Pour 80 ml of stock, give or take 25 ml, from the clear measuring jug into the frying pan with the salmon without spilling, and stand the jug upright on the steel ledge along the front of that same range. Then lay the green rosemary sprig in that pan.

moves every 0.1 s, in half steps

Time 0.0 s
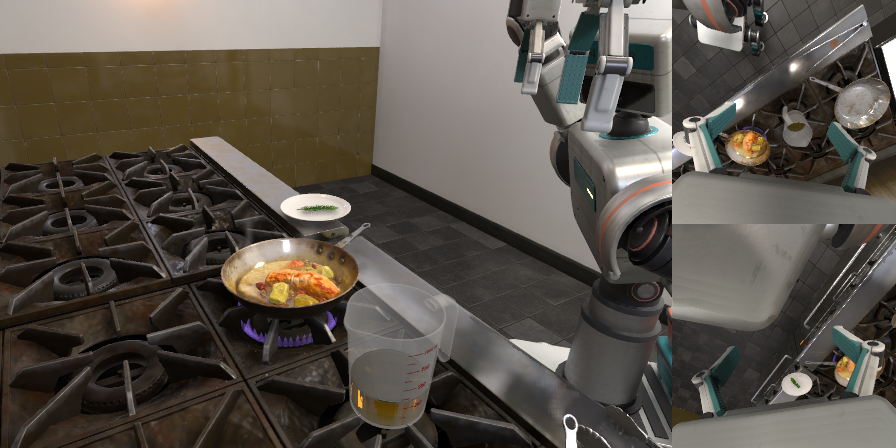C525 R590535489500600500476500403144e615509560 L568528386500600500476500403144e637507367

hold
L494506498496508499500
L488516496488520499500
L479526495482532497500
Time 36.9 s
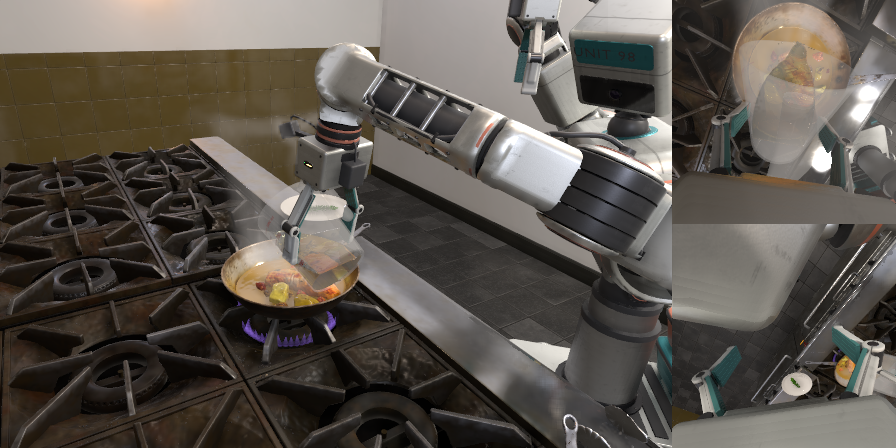C525 R590535489500600500476500403144e615509560 L495589424488599510571502570108e568545367

L498498503496500495500
L498498503496500495500
L498498503495500497500
L498498503495500497500
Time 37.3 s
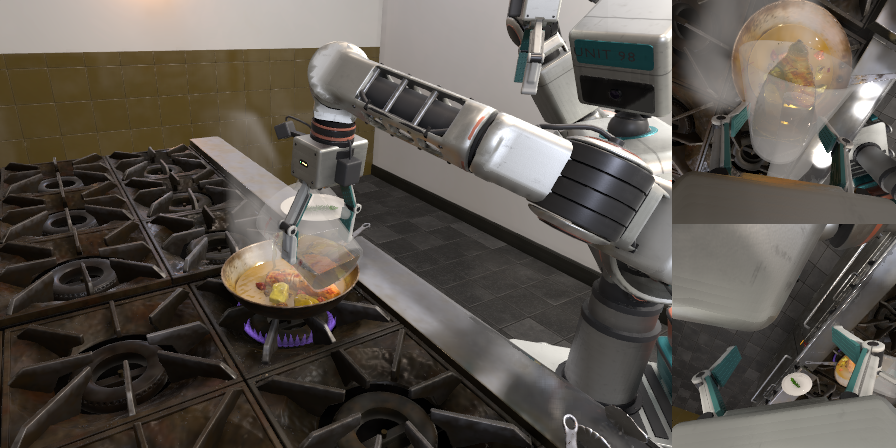C525 R590535489500600500476500403144e615509560 L495589424490599508572501570108e567544370

L498498503495500497500
hold
hold
L500498500498500499500
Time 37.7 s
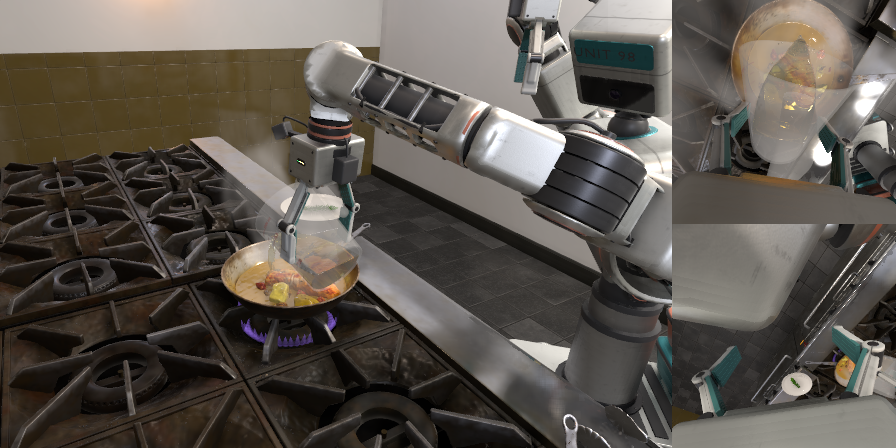C525 R590535489500600500476500403144e615509560 L494590425492600506572502570108e566543372

hold
hold
hold
L500496500
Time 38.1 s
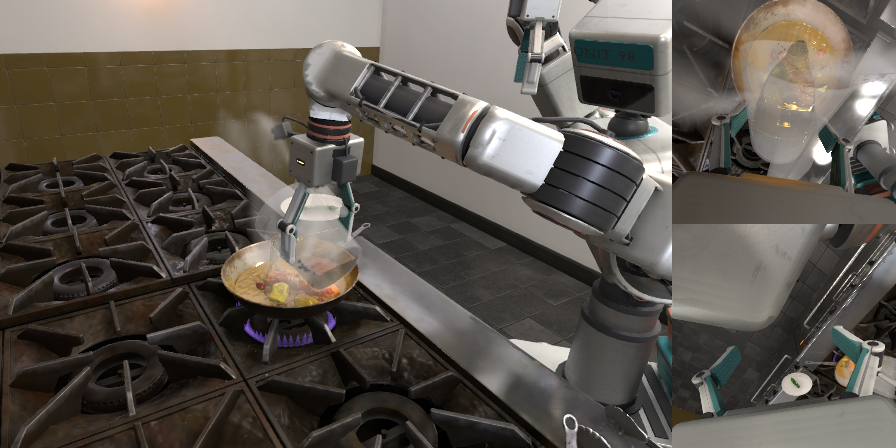C525 R590535489500600500476500403144e615509560 L494590425493600505572502570108e566542372

hold
hold
hold
hold
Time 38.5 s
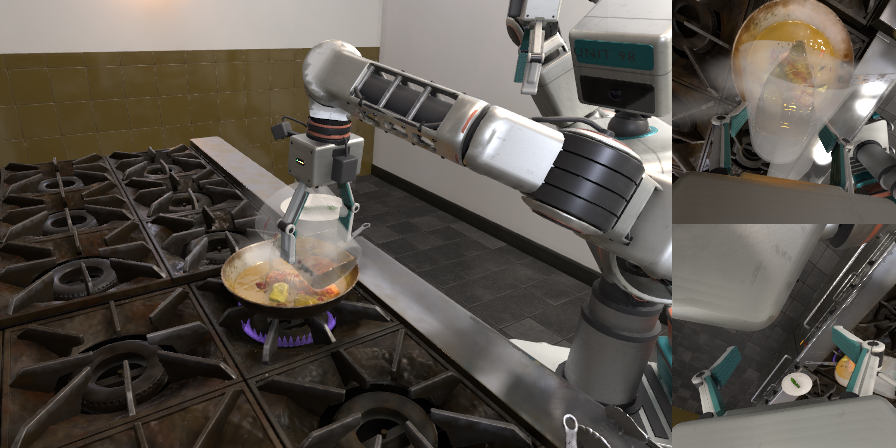C525 R590535489500600500476500403144e615509560 L494589425493600505572502570108e566542373

hold
hold
hold
hold
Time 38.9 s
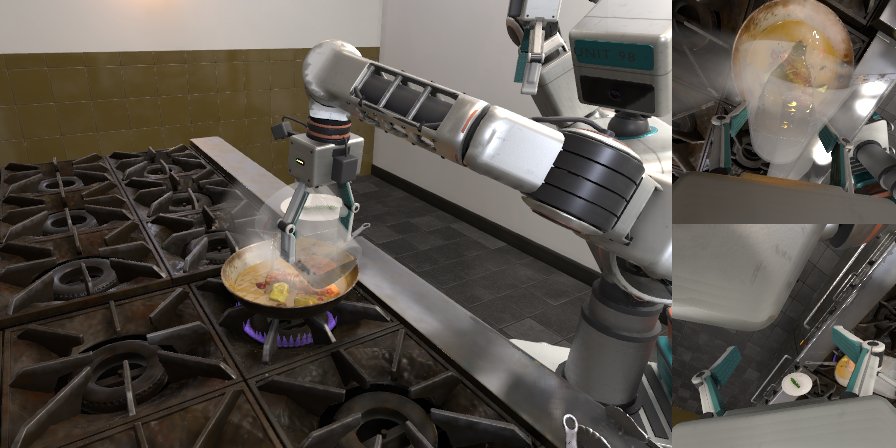C525 R590535489500600500476500403144e615509560 L494589425493600505572502570108e566542373

hold
L504496498505500503500
L505494496507500507500
L507494493510500510500e516524460
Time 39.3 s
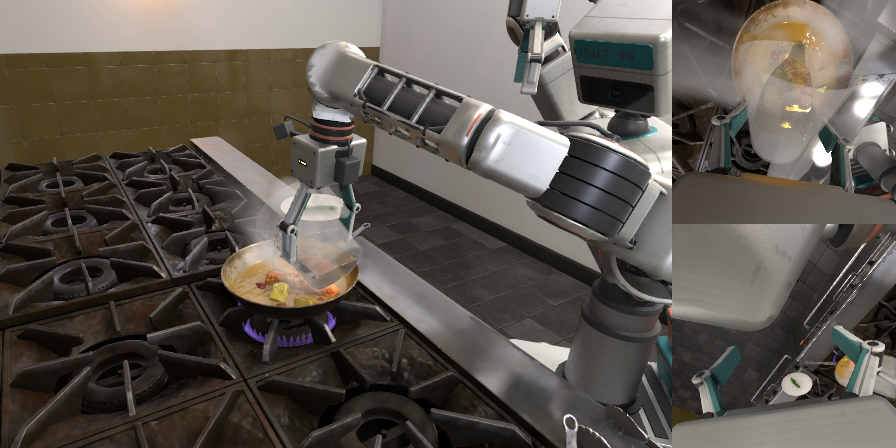C525 R590535489500600500476500403144e615509560 L495589424490599508571502570108e567543371

L507492493512500511500
L509494491512500511500
L509494491514500512500
L510492492514500512500
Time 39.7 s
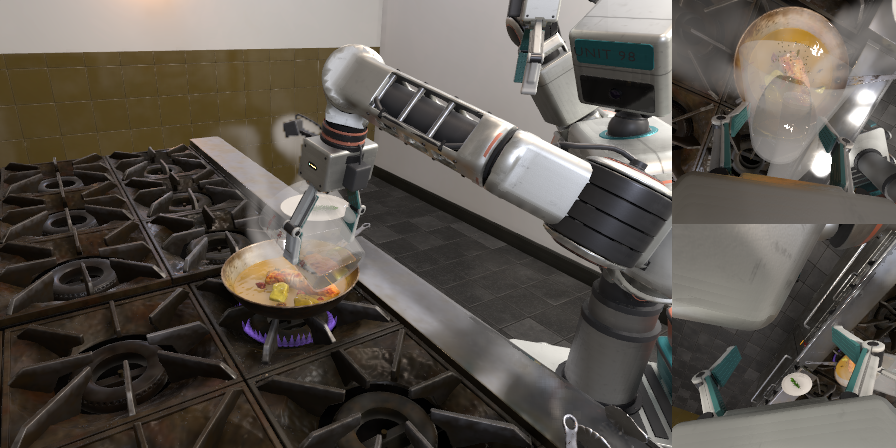C525 R590535489500600500476500403144e615509561 L496589423484598514571502570108e570547364

L511492491514500512500
L510490492514500512500
L509492491512500511500
L506492495509500509500
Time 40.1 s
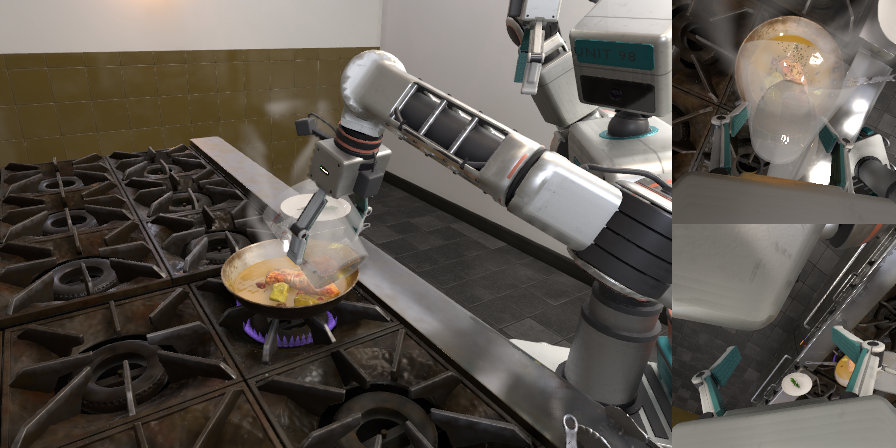C525 R590535489500600500476500403144e615509561 L498588422477595522571501570108e574551357

hold
hold
hold
L501498498
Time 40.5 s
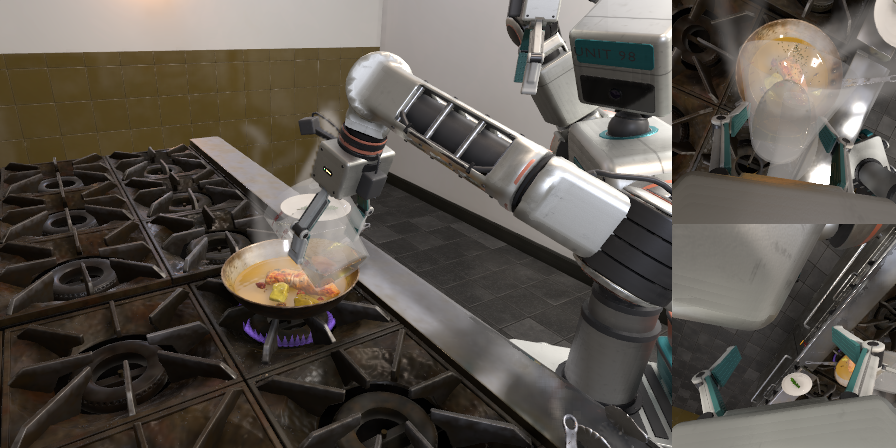C525 R590535489500600500476500403144e615508561 L498587422476594523571501570108e575552355

hold
hold
hold
hold
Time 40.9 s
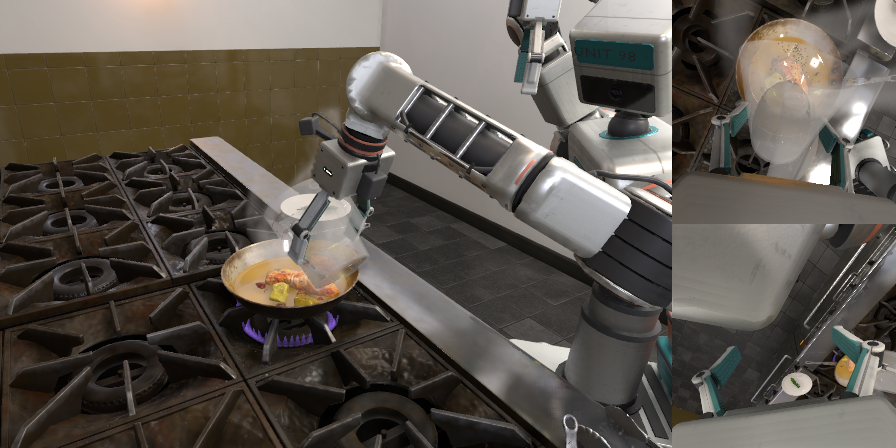C525 R590535489500600500476500403144e615508560 L498587421476594523571501570108e575552355

hold
hold
hold
hold
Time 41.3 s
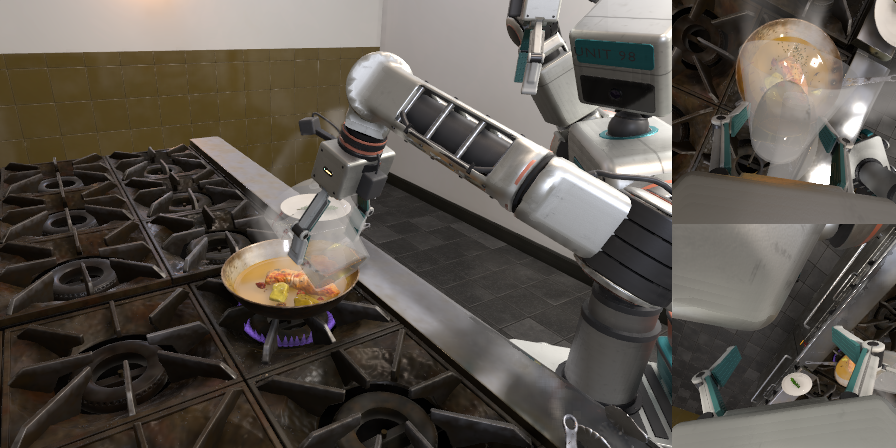C525 R590535489500600500476500403144e615508560 L498587421476594523571501570108e575552355

hold
hold
L508494496510502510500
L516490491519502518500
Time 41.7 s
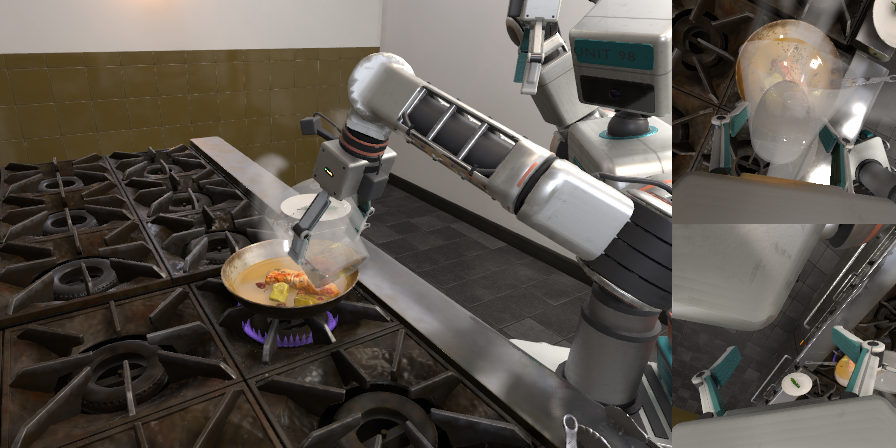C525 R590535490500600500476500403144e615508560 L498587421475594524571501570108e576553354

L524488487529504525500
L528486488530504526500
L533488494530506526500
L537490499530508526500
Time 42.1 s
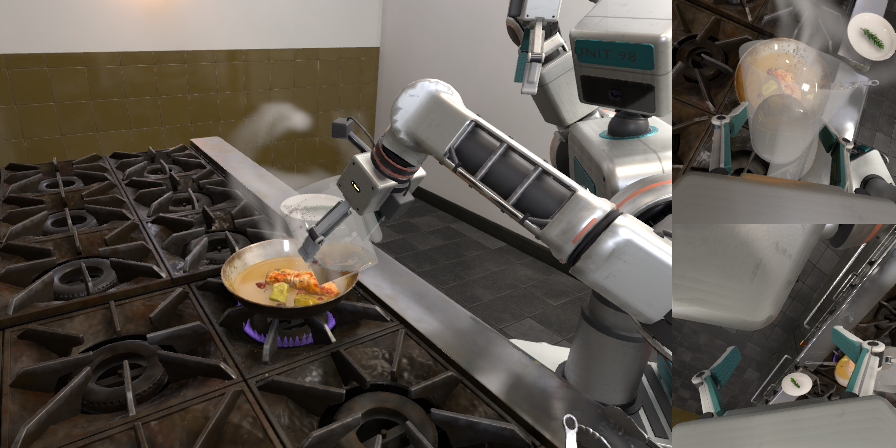C525 R590535490500600500476500403144e615508561 L503586420461582541573501568108e586563343

L544494507530510526500
L550496513532512525500
L558500521533516523500
L563504529531518522500
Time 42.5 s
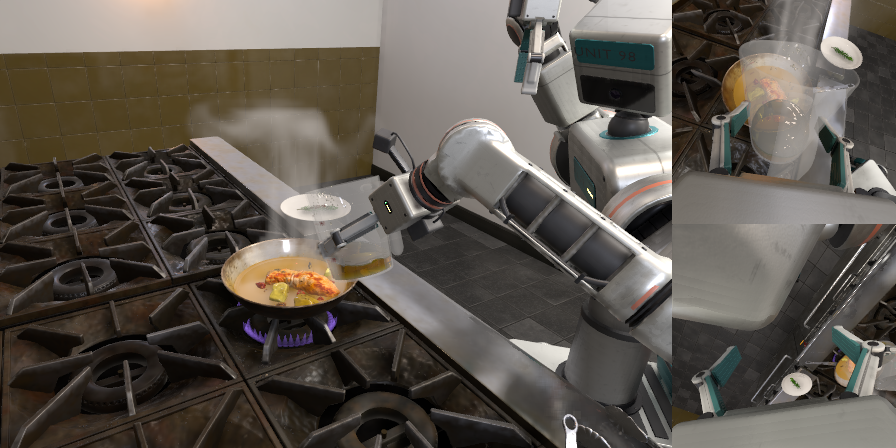C525 R590535489500600500476500403144e615508561 L511585422453567558578500563108e599574334

L570510537531520522500
L572516543529522521500
L577524551529524518500
L579530555529526515500
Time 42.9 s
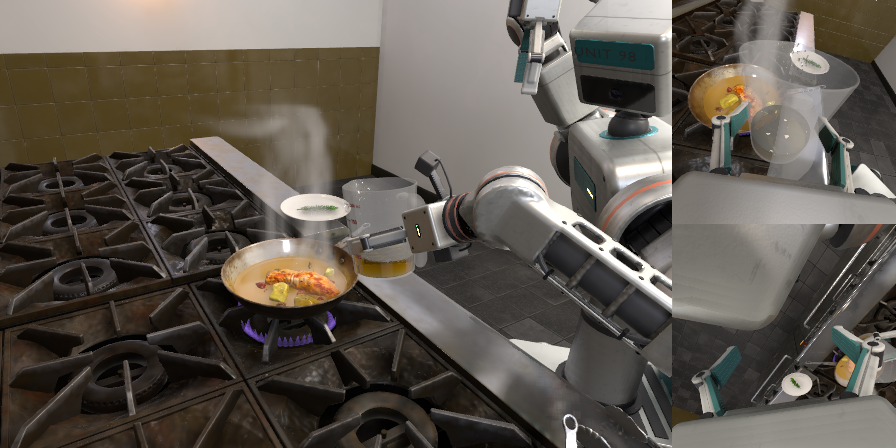C525 R590535489500600500476500403144e615508560 L523589429454550573585500553108e611585330

L575538557527524514500e558540490
L570544554524522512500
L558552546518518510500
L546554535513516506500
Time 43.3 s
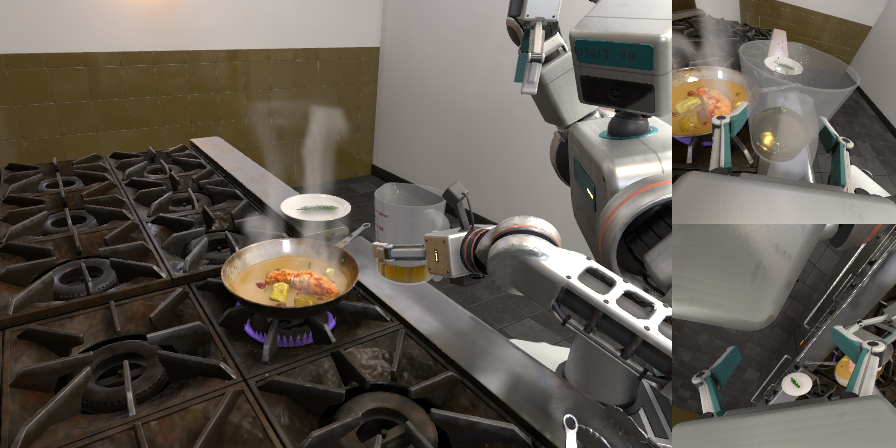C525 R590535489500600500476500403144e615509560 L534596438460537584591500542108e621591328

L530556523508510503500
L517556514504506501500
L508552506502502501500
L503546502
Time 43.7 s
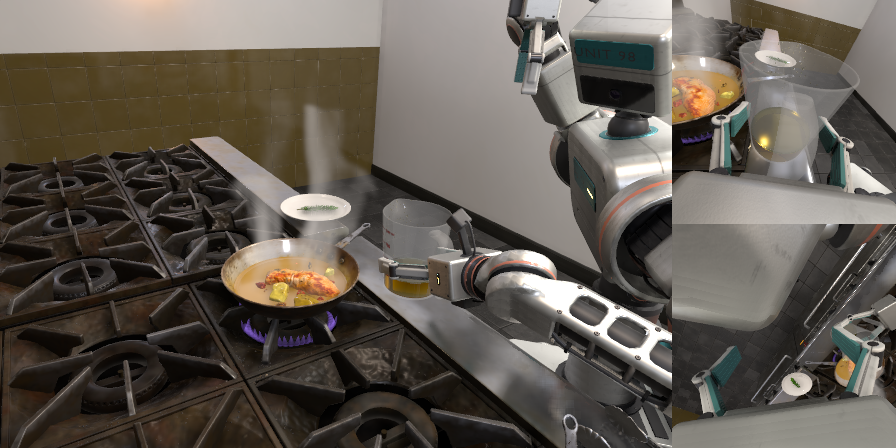C525 R590535489500600500476500403144e615508560 L537605441463534587592500539108e624594328

L501538498
L500530500
L501518498
hold
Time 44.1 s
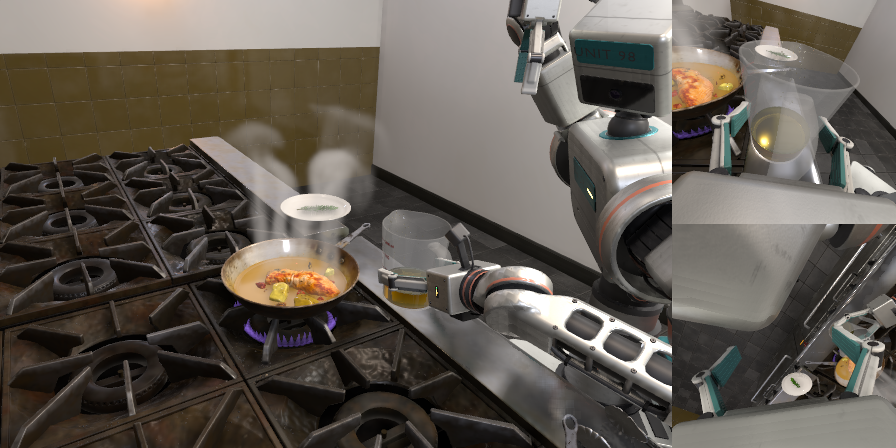C525 R590535489500600500476500403144e615508560 L537610440463533587592500539108e625595328

hold
hold
L500504500500502500535
hold
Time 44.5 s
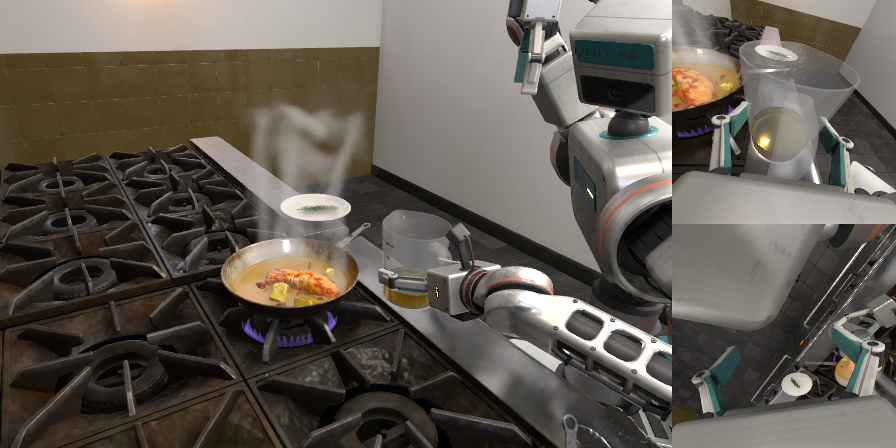C525 R590535490500600500476500403144e615509560 L537610440463533587592500539108e625595328

hold
hold
hold
hold
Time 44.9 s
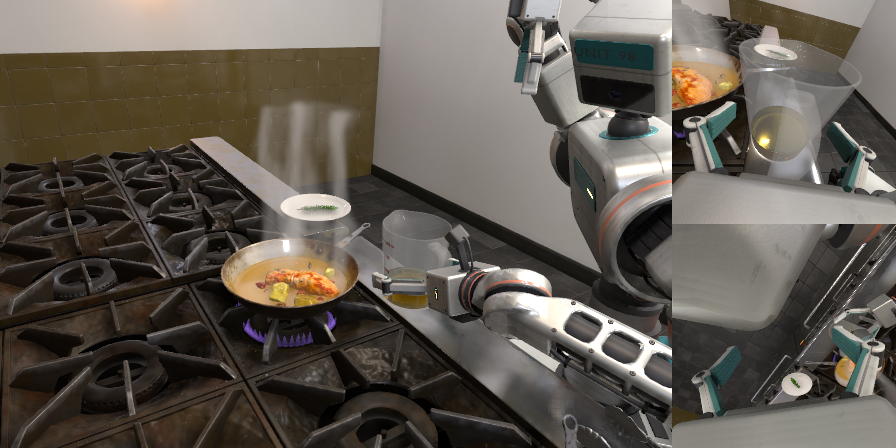C525 R591535489500600500476500403144e615509560 L537611440464533587592500539143e625595328

L501496498
L504478491497500498500
L508454481494500498500
L512432476492500497500e507488497
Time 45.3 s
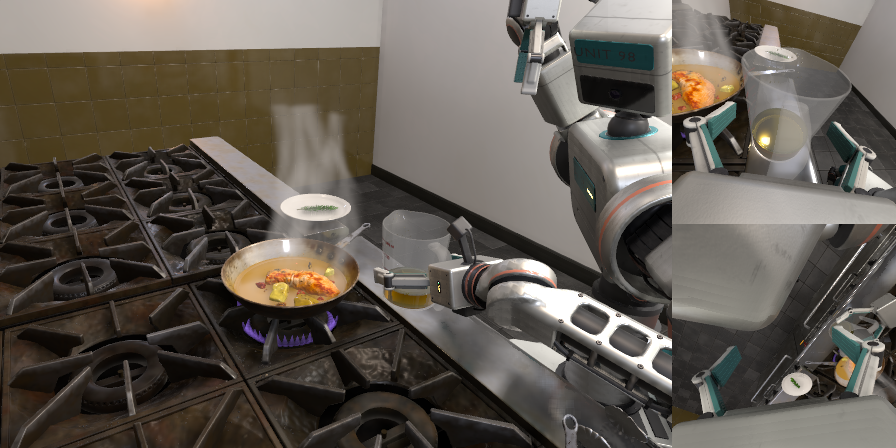C525 R590535489500600500476500403144e615509560 L538606439464535586592500539144e625595328

L512422476489500495500e493482500
L507414483486502492500
L503406492483502493500
L499398502480502493500
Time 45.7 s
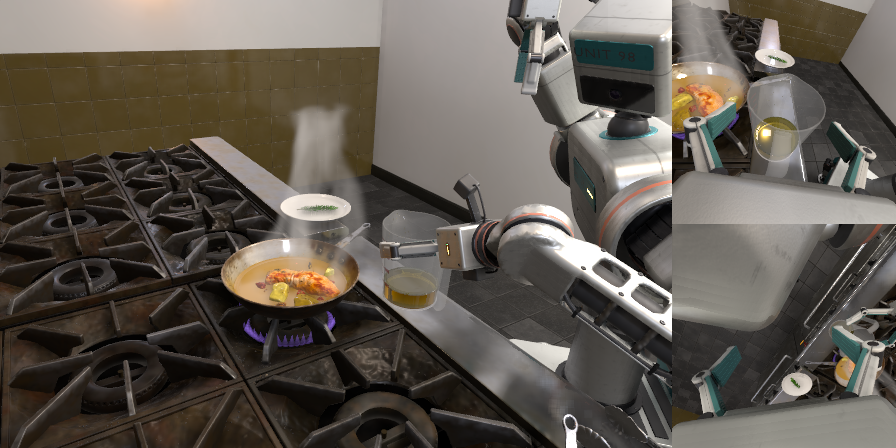C525 R590535489500600500476500403144e615509560 L539592436466544583593500538143e622591328

L495394511479500492500
L492394521477500491500
L489400529480500491500
L491428523485502494500
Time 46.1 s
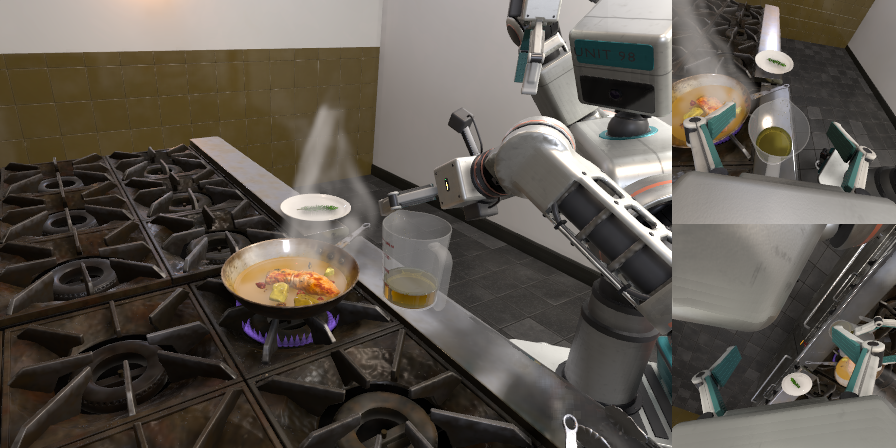C525 R590535489500600500476500403144e615509560 L538574439469556577593500538143e607580331

hold
hold
hold
hold
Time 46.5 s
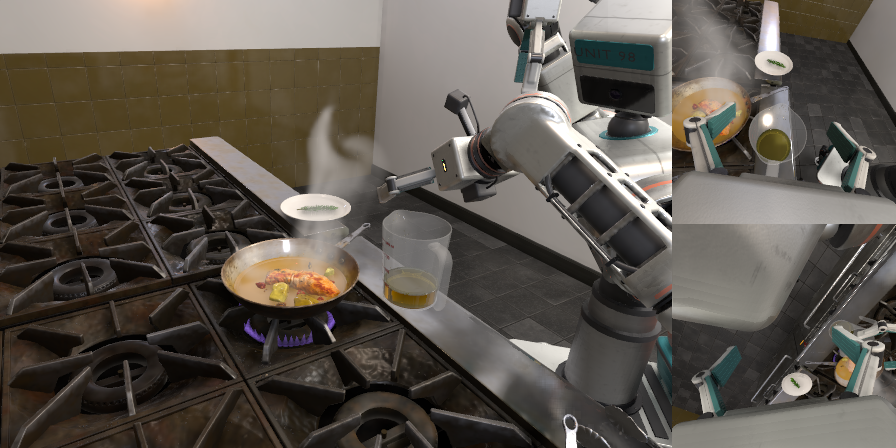C525 R590535489500600500476500403144e615509560 L538571440470558576593500537143e602576333

hold
hold
hold
hold
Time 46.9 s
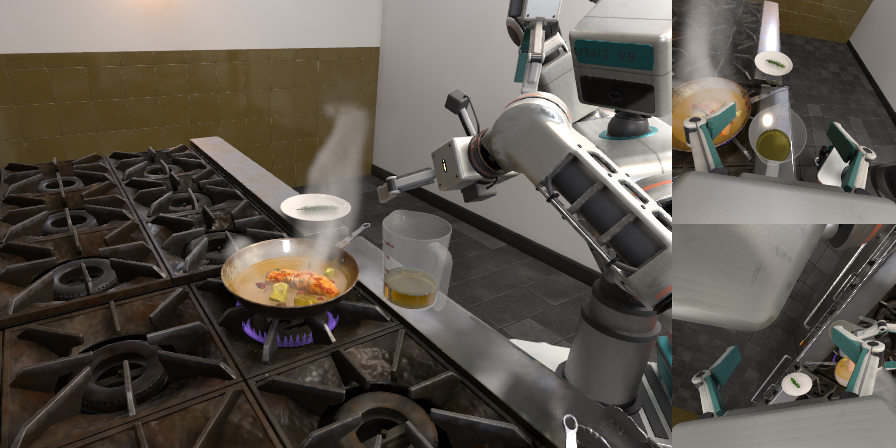C525 R590535489500600500476500403144e615509560 L538571440470557576593500537143e603576333

L500500500500498500500
L500500497
hold
L498500496500498500500
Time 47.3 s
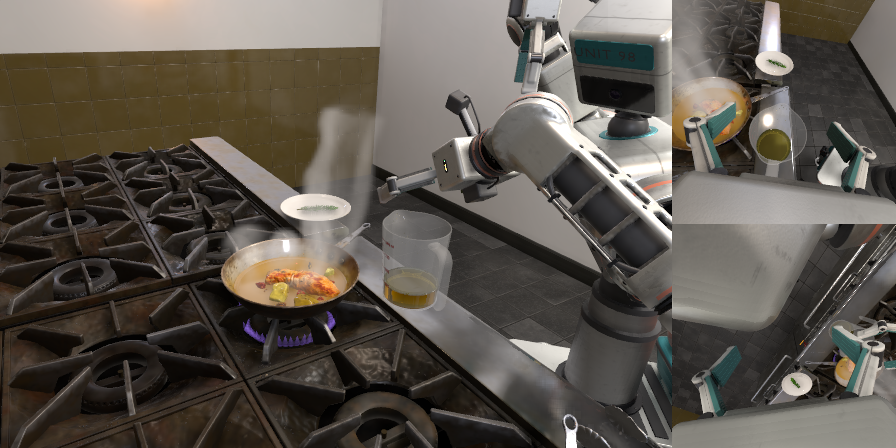C525 R590535489500600500476500403144e615509560 L538571440469557576593500538143e603576333

L498500496
L496500495500498500500
L496500495500498500500
L497500493499496502500
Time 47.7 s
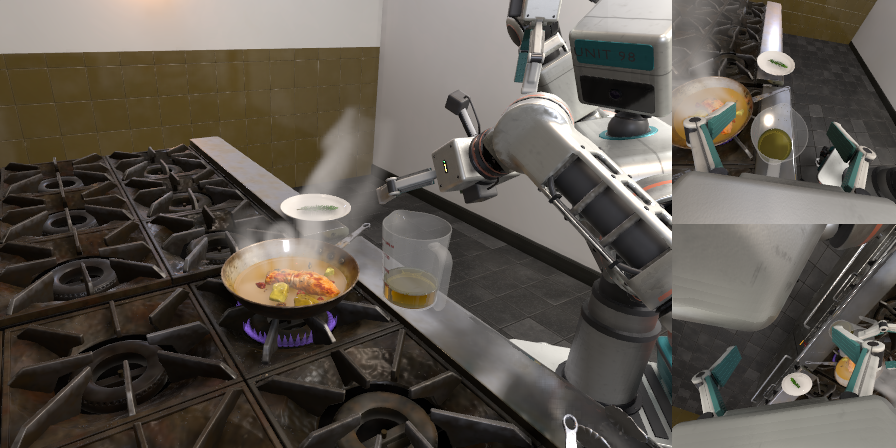C525 R590535489500600500476500403144e615509560 L537571439468557575592500539143e603576333

L497500493
L497500493499496502500
L497500493
L496502492498496499500
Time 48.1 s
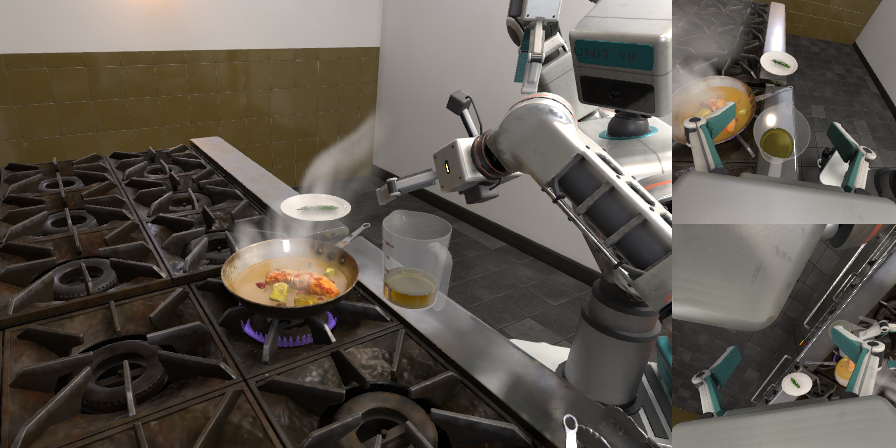C525 R590535489500600500476500403144e615509560 L537571438466558574591501541143e604576332

L496502492
L496502492500496500500
L496500492500496500500
L496500492500494500500
